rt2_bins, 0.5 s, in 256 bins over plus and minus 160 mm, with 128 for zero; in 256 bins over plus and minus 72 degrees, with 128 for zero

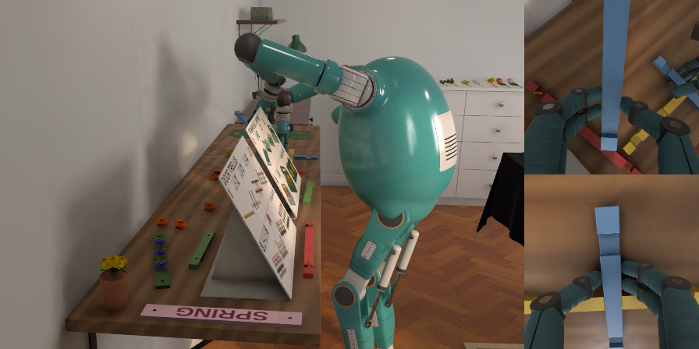R 491 -106 16, 1 0 -100, 49 -87 1, 20, tips 0 -19 145, 12 18 146, -12 19 146. L 482 75 148, 41 -14 -90, -28 -96 3, 16, tips 0 17 145, 12 -17 146, -12 -17 146. Base. Camera -766 1877 582, 54 -80 -27, -82 -57 1

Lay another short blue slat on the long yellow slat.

0 131 118 159 129 122 123 176 128 121 128 128 134 128 128 134 128 80 60 116 123 154 173 252 128 128 128 128 128 128 128 128 128 128 128 128
